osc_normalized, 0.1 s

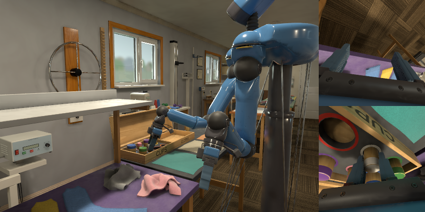R 576 71 54, 30 16 -94, -46 89 0, 31. L 252 539 94, 20 37 -91, -4 93 37, 94. Base. Camera 236 1239 441, 23 -97 -12, -97 -23 -1

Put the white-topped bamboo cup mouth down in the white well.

[-0.005, -0.001, -0.003, 0.000, 0.000, 0.000, 0.06, 0.000, 0.000, 0.000, 0.000, 0.000, 0.000, -1.00, 0.000, 0.000, 0.000]
